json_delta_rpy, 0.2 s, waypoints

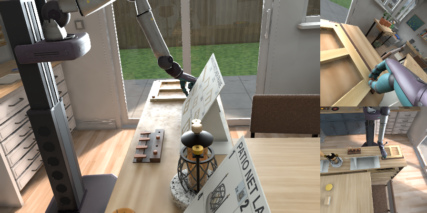R 637 77 33, 6 1 -100, 94 35 6, 5, tips 15 37 124, 24 56 126, 6 58 125, -10 43 56, -22 41 51. Base. Camera 518 -1178 552, -3 91 -42, 100 0 -7

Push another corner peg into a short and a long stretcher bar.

{"arm": {"position": {"x": -0.2, "y": 0.1, "z": -2.6}, "grip": 0.00, "thumb": {"thumb_x": 0.0, "thumb_y": 1.5, "thumb_z": -0.5}, "index": {"index_x": 0.0, "index_y": -0.5, "index_z": -0.5}, "middle": {"middle_x": 0.0, "middle_y": -1.0, "middle_z": -0.5}, "ring": {"ring_x": -0.1, "ring_y": 0.3, "ring_z": -0.2}, "little": {"little_x": 0.5, "little_y": -0.3, "little_z": 0.4}}, "base": {"forward": 0.4, "left": 0.6, "turn_left": 0.0}}
